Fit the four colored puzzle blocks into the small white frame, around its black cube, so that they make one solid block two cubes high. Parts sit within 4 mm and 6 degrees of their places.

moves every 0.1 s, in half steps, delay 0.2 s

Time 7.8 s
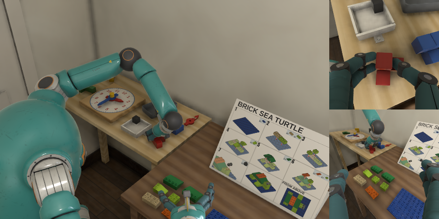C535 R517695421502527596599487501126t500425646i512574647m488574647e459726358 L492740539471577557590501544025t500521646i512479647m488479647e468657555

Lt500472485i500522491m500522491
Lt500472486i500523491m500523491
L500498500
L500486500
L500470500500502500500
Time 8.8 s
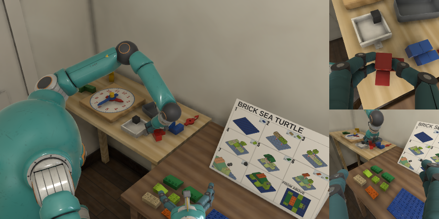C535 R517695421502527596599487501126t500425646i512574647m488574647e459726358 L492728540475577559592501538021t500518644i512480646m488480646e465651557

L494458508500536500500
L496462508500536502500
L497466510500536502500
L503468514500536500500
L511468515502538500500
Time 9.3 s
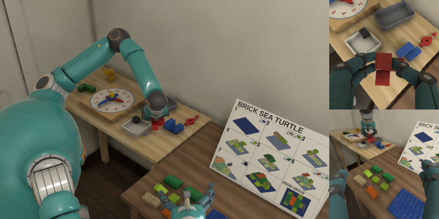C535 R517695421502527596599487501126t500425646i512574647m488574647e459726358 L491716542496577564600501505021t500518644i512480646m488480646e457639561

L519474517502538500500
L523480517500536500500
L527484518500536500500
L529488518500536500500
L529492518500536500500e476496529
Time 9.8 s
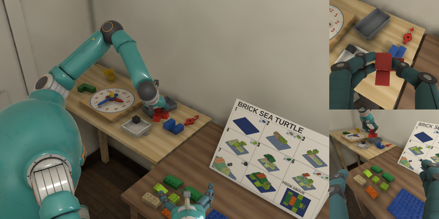C535 R517695421502527596599487501126t500425646i512574647m488574647e459726358 L496709547518576562595501470021t500518644i512480646m488480646e450635569

L531496518500538500500e478510537
L533496518502538500500e483526547
L533500518502536500500
L531500518500536500500
L527500522500538500500
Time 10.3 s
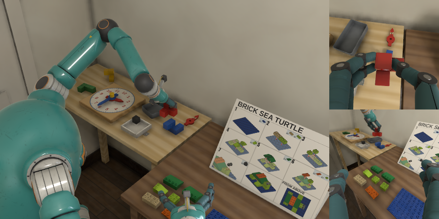C535 R517695421502527596599487501126t500425646i512574647m488574647e459726358 L505707551538576552579502439021t500518644i512480646m488480646e445637579

L516498527500538500500
L500500528500538500500
L481500521500536500500t500474487i500523490m500523490
L467500512500536500500
L460500506500538500500
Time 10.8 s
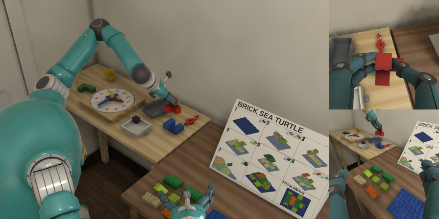C535 R517695421502527596599487501126t500425646i512574647m488574647e459726358 L509708557554577535553502415021t500518644i512480646m488480646e435642592

L462500506500538500500e428514538
L462500504500536500500
L462500504500536500500
L462504504500536502500
L462508506500536502500
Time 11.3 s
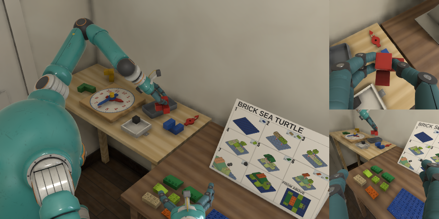C535 R517695421502527596599487501126t500425646i512574647m488574647e459726358 L499708558563576514520502402021t500518644i512480646m488480646e416646604

L462510508500538500500
L464512508500538500500
L466516508500536502500
L469520510500538502500
L473522512500538500500
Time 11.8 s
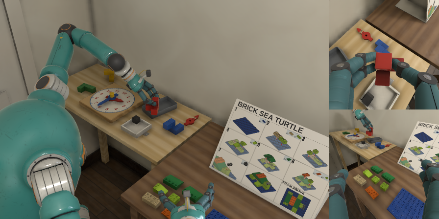C535 R517695421502527596599487501126t500425646i512574647m488574647e459726358 L490710559564576494489501401021t500518644i512480646m488480646e396655611

L475526511502538500500
L477530513502538502500
L479532513500536502500
L483536515500534500500
L485542515502530500500
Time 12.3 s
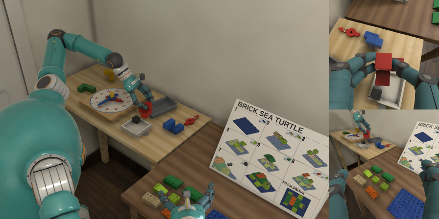C535 R517695421502527596599487501126t500425646i512574647m488574647e459726358 L482717562556577470452501412021t500518644i512480646m488480646e383662612

L489540515502522500500
L493532512500512500500
L494520506
hold
hold
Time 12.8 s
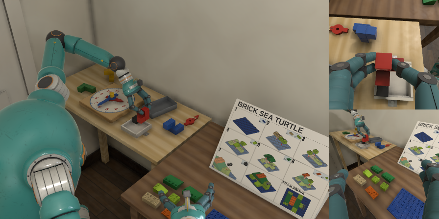C535 R517695421502527596599487501126t500425646i512574647m488574647e459726358 L479727566549577459436501424021t500518644i512480646m488480646e380664612

hold
L500508498
L500518496
L500522498
L500522500
L498522500
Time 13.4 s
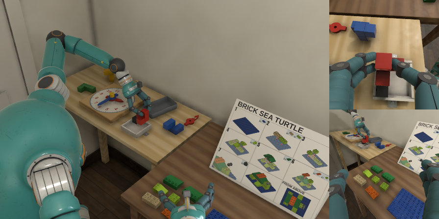C535 R517695421502527596599487501126t500425646i512574647m488574647e459726358 L478728565549577459436501423021t500518644i512480646m488480646e381664612

L496522500
L498520502
L500520502
L502520500
L502518500
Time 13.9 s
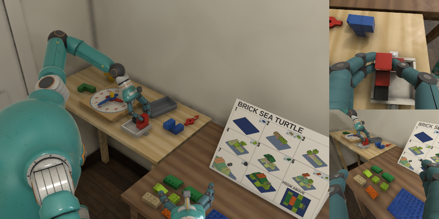C535 R517695421502527596599487501126t500425646i512574647m488574647e459726358 L478735565549577459436501423021t500518644i512480646m488480646e383664612

L500510500
hold
hold
Lt500480491i500518493m500518493
L500500500t500493498i500506498m500506498
Lt500501500i500499500m500499500
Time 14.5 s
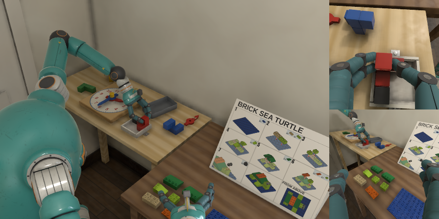C535 R517695421502527596599487501126t500425646i512574647m488574647e459726358 L478738565549577459436501423021t500519644i512480646m488481646e384664613

L500500500t500502500i500498500m500498500
Lt500503500i500497500m500497500
Lt500503500i500497500m500497500
Li500497500m500497500
L500496502t500503500
L496484504t500503500i500498500m500498500
L490468509t500506501i500496501m500496501
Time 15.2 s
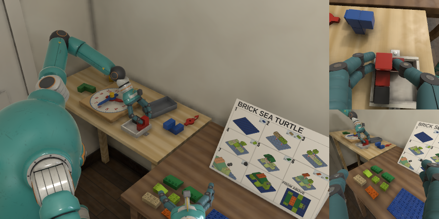C535 R517695421502527596599487501126t500425646i512574647m488574647e459726358 L478738565549577459436501423030t500523645i512476646m488476646e384664613

L483446515t500506501i500495501m500495501
L475428525500498500500
L470420544500494502500i500497500m500497500e435524488
L466426562500488502500e435534486
L465444580500484502500
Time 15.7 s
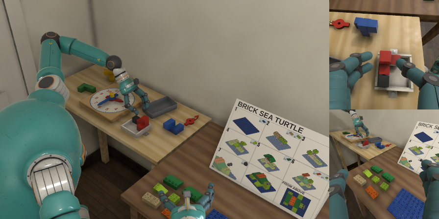C535 R517695421502527596599487501126t500425646i512574647m488574647e459726358 L475727569550577460436501423041t500530646i512471647m488472647e375665611

L466464596500482504500
L468480604500480504500
L472488604502480504500e469512488
L472494606502480504500e479510491
L470498606502480504500e484508493
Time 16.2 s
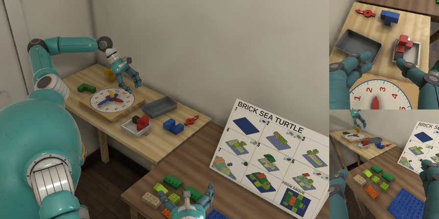C535 R517695421502527596599487501126t500425646i512574647m488574647e459726358 L465713595554578469450500413043t500530646i512470647m488470647e360672607

L468500606502478504500e488506495
L464502604500478504500e492506496
L460500602500480504500
L456502599502480502500
L450502597502480502500
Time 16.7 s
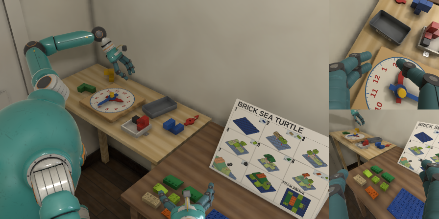C535 R517695421502527596599487501126t500425646i512574647m488574647e459726358 L457712621556580479466499406043t500530646i512470647m488470647e356674605

L443504593502478504500e496504498
L437504590502478504500e494504496
L433504586502480504500e494502496
L429506580502480504500e496504500
L426510578500480504500
